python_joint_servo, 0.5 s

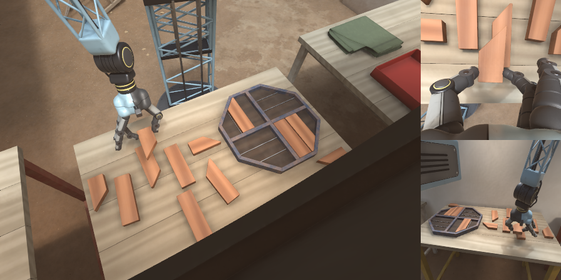R joints 42 63 8 124 -19 -22 56, 524 -243 893, 33 4 -94, 23 -97 4, 49, tips 0 -37 175, 30 103 173, 0 35 177, -30 102 174. Torso joints 788. Base. Camera 983 -105 1586, -47 12 -88, 22 97 1
arm.servo_j([0.730, 1.103, 0.132, 2.167, -0.335, -0.381, 0.980])
arm.gripper.move(0.049)
arm.move_thumb(0.000, -0.037, 0.175)
arm.move_index(0.030, 0.103, 0.173)
arm.move_middle(0.000, 0.035, 0.177)
arm.move_ring(-0.030, 0.102, 0.174)
torso.move(0.788)
base.move(0.000, 0.000, 0.000)

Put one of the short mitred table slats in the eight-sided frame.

arm.servo_j([0.438, 1.109, 0.118, 2.273, -0.097, -0.519, 1.018])
arm.gripper.move(0.034)
arm.move_thumb(0.000, -0.011, 0.167)
arm.move_index(0.030, 0.098, 0.175)
arm.move_middle(0.000, -0.004, 0.163)
arm.move_ring(-0.030, 0.108, 0.170)
torso.move(0.789)
